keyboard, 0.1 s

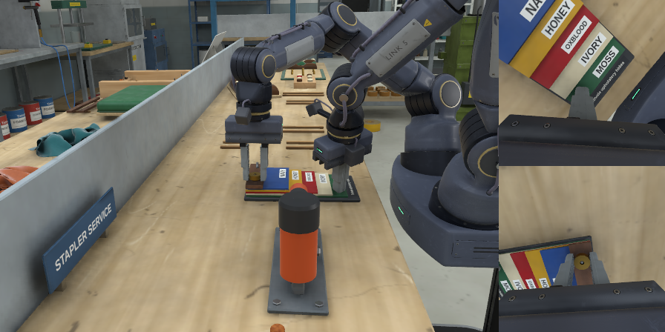R 4 337 889, -1 100 -1, -99 -1 15, 25. L 178 362 878, 2 96 26, 87 -14 47, 0. Base. Camera 388, -1 34 94, 100 2 0

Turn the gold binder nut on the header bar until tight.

R> e13 x12
